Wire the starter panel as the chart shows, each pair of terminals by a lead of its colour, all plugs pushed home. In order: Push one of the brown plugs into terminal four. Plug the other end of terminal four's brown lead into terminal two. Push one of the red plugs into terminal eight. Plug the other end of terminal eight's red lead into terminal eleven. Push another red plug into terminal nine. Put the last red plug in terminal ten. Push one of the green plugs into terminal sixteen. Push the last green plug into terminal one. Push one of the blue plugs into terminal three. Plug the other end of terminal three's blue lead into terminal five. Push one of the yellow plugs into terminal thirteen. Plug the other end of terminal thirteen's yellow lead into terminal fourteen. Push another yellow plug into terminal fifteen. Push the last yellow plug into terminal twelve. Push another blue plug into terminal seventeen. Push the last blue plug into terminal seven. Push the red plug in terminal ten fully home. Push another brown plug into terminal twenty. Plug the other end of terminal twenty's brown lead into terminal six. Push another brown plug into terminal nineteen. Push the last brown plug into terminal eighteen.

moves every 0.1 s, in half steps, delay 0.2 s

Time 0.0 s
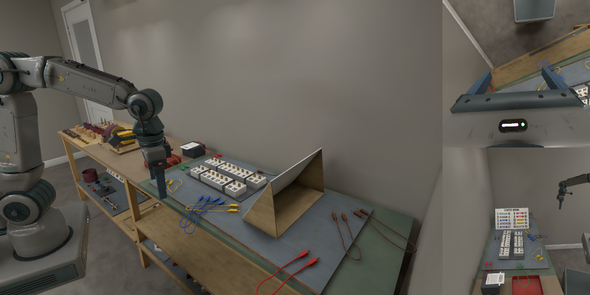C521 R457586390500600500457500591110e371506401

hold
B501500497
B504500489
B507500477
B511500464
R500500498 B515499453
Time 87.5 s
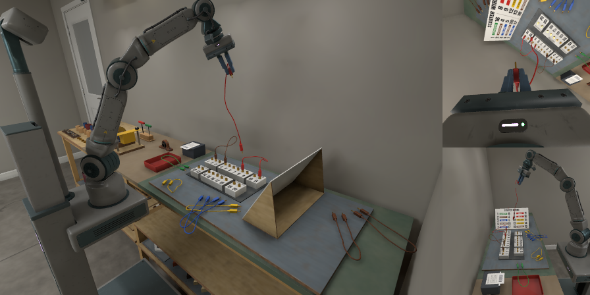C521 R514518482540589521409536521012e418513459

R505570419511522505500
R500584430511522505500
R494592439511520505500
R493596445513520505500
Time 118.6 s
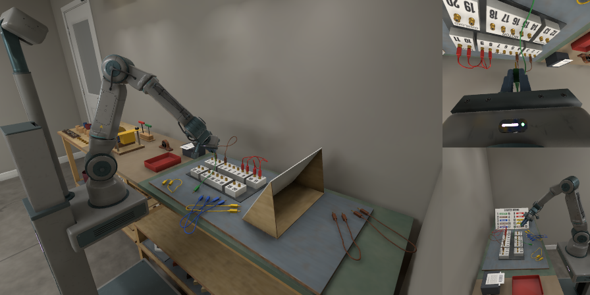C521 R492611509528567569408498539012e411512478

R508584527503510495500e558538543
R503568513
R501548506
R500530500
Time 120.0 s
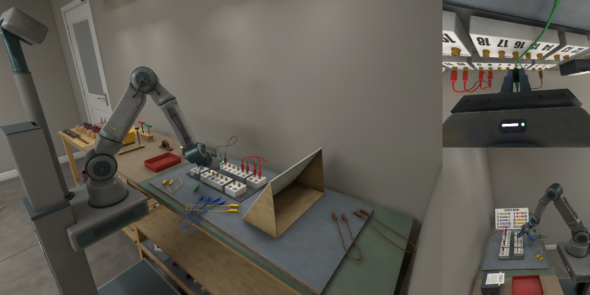C521 R494634515536564568411500546012e428522488

R500514502
R500512502
R500510500
R500510500
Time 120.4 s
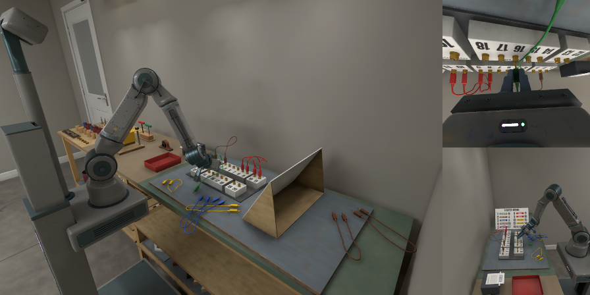C521 R494637516536564568411500546012e429524489

R500508500
R500506500500500500500
hold
hold
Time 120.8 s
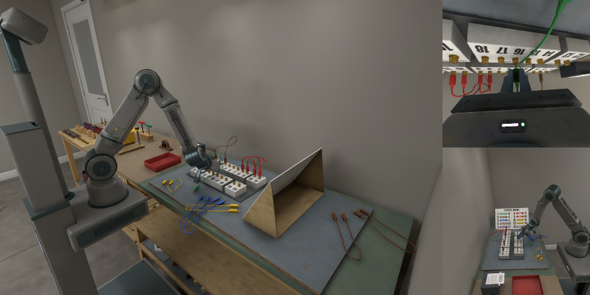C521 R494638516536563569411500546012e431525489

R500514500
R500524500
R500528500
R500528500
R500530500
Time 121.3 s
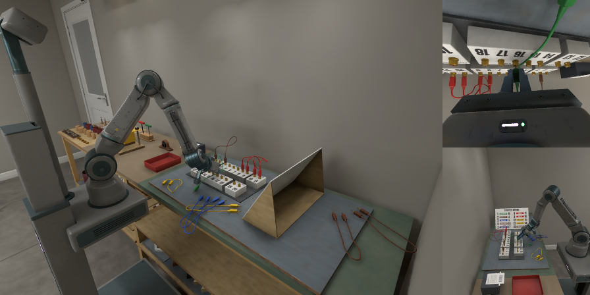C521 R494639515536562569411500546012e433526490

R500526500
hold
R500524500
R500510500
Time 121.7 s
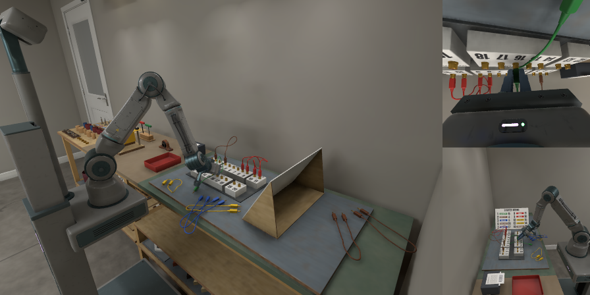C521 R494641515537561570411500546012e434527490

R500498500
R500496500
hold
hold
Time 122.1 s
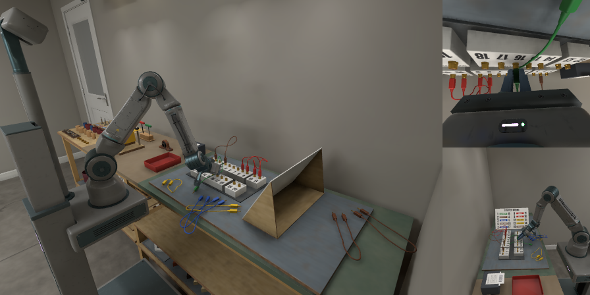C521 R494641516536563569411500546012e432526490

R498496500500500500510
R498496500500500500505
hold
hold
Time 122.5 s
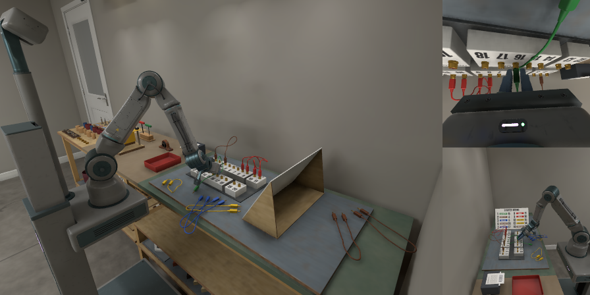C521 R494640516536563568411500546018e432526490

hold
hold
R489470479500502502500
R477440458497506503500
R469422447492512506500
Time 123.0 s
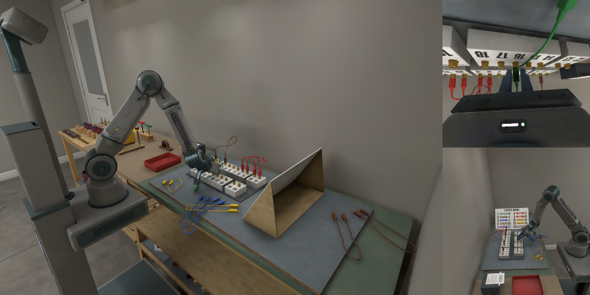C521 R494640515536564568411500546017e430524489

R468430455487518513500
R468462472479516520500
R464494487470510522500
R465520500466504521500
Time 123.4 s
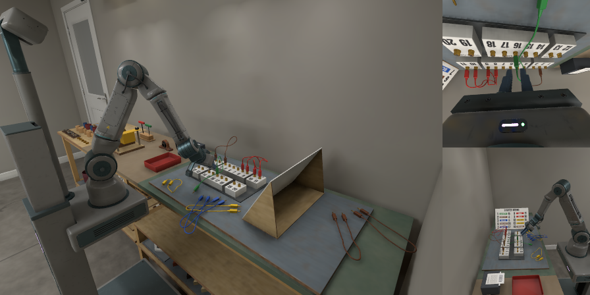C521 R488625505538571560417498555017e412512480

R466530504466500521503
R467536502466498521500
R469540501466496521505
R467542498466492521500
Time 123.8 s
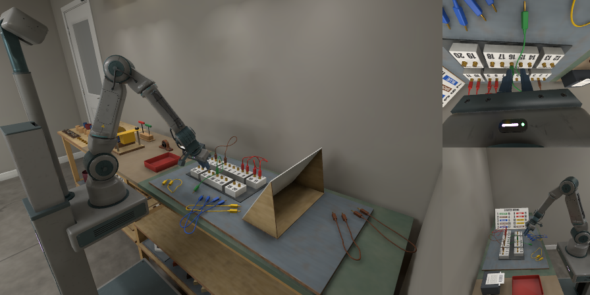C521 R480629505527588540418499557020e407511484

R468542496466490521500
R470540495469490519500
R472538495471490518503
R479530495478492513500e504528559
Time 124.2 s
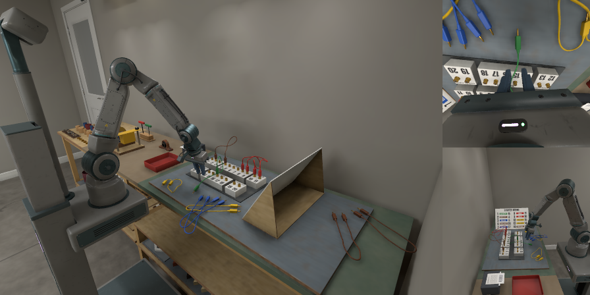C521 R473638505511598518415500553022e408515496

R484522496483494510500e501524546
R490514498488496505500e502516527
R495510497493498504500e502510517
R497506497497498503500
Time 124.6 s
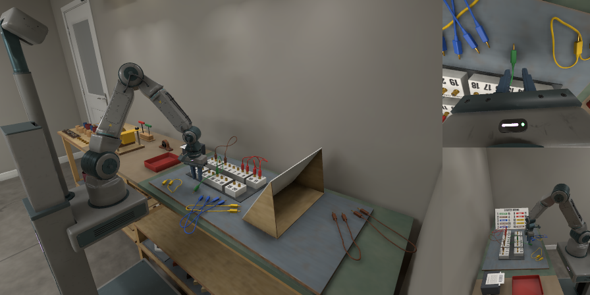C521 R469644504502600503412500548025e409520506

R498504500498498501503
hold
R498500500
hold
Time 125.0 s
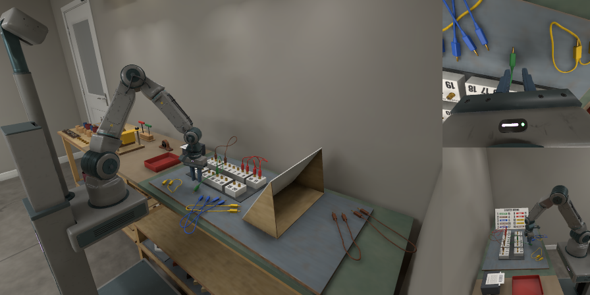C521 R469645503500600500412500547028e409521507

hold
hold
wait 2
R503498497498510501500
R504496493495520503500
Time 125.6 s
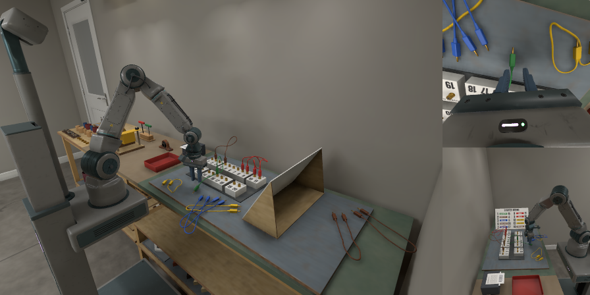C521 R468645503500600500412500547028e409521507

R503494488488520507500
R501494486480512514500
R499496485480506516500
R499498487483502512500
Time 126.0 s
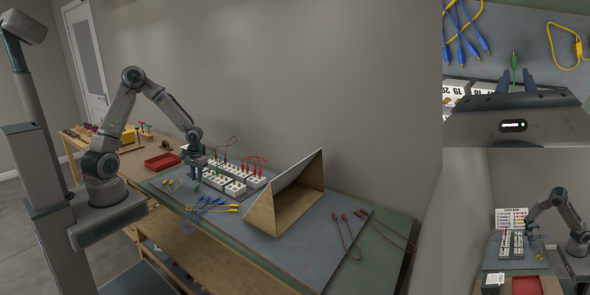C521 R469644501494600492418500557028e409524513

R500500492488502507500
R499504496493504504500
R499506498495504503500
R500504498498504501500
